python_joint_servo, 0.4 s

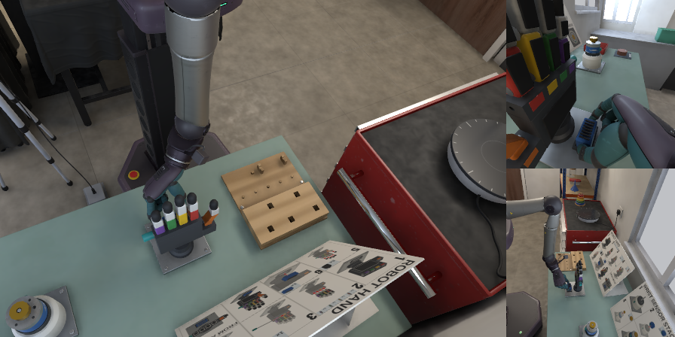R joints 19 76 -1 109 39 -51 50, 461 -235 38, 52 -7 -85, -10 -99 2, 25, tips 16 20 124, 15 73 125, 6 45 63, -10 43 56, -22 42 51. Torso joints 872. Base. Camera 816 -347 839, -39 38 -84, 57 81 11
arm.servo_j([0.331, 1.321, -0.019, 1.906, 0.677, -0.895, 0.881])
arm.gripper.move(0.025)
arm.move_thumb(0.016, 0.020, 0.124)
arm.move_index(0.015, 0.073, 0.125)
arm.move_middle(0.006, 0.045, 0.063)
arm.move_ring(-0.010, 0.043, 0.056)
arm.move_little(-0.022, 0.042, 0.051)
torso.move(0.872)
base.move(0.000, 0.000, 0.000)

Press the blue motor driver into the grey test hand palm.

arm.servo_j([0.330, 1.321, -0.019, 1.904, 0.679, -0.894, 0.879])
arm.gripper.move(0.009)
arm.move_thumb(0.016, 0.034, 0.121)
arm.move_index(0.017, 0.057, 0.121)
arm.move_middle(0.006, 0.045, 0.062)
arm.move_ring(-0.011, 0.044, 0.055)
